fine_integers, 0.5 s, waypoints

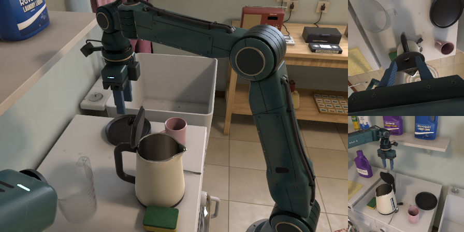R 423 166 1184, 0 -1 -100, 69 -72 1, 46. Camera -141 417 1604, 64 -46 -61, -59 -81 -1
42350,16564,118403,29079,11734,-16,4611

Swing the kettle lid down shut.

42422,17011,118203,28967,12096,14,4611
